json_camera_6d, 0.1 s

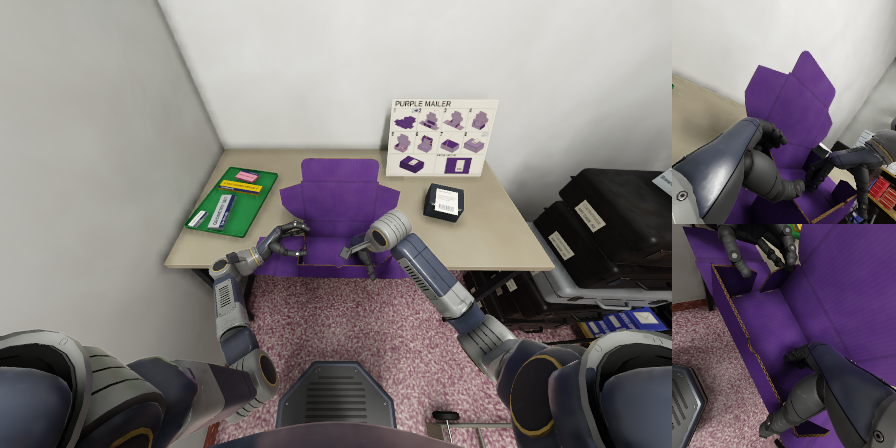R 81 123 687, 14 78 61, -45 -50 74, 96, tips 16 -10 124, 21 103 125, 4 113 124, -13 104 122, -28 102 103. L -97 53 683, 99 13 12, -8 94 -34, 60, tips 20 -11 125, 21 -85 125, 4 -88 125, -8 -92 122, -24 -91 108. Base. Head 0 52. Camera 1459, 0 -62 -79
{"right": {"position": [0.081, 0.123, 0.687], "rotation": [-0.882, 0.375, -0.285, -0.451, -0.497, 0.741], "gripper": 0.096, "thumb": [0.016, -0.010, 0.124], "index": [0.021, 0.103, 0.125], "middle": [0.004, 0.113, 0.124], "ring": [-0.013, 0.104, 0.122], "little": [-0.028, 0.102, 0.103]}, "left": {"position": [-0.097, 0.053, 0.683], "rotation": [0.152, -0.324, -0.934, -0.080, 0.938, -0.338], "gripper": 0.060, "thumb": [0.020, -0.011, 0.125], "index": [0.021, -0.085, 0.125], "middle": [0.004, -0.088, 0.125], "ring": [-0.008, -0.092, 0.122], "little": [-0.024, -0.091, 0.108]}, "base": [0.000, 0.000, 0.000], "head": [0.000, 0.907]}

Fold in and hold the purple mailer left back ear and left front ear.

{"right": {"position": [0.096, 0.118, 0.678], "rotation": [-0.869, 0.385, -0.311, -0.490, -0.588, 0.643], "gripper": 0.072, "thumb": [0.015, 0.012, 0.128], "index": [0.020, 0.089, 0.128], "middle": [0.004, 0.098, 0.126], "ring": [-0.013, 0.100, 0.121], "little": [-0.028, 0.101, 0.105]}, "left": {"position": [-0.096, 0.060, 0.691], "rotation": [0.148, -0.351, -0.924, -0.079, 0.928, -0.365], "gripper": 0.055, "thumb": [0.016, -0.014, 0.124], "index": [0.021, -0.084, 0.125], "middle": [0.004, -0.087, 0.125], "ring": [-0.012, -0.090, 0.122], "little": [-0.029, -0.092, 0.108]}, "base": [0.000, 0.000, 0.000], "head": [0.001, 0.907]}
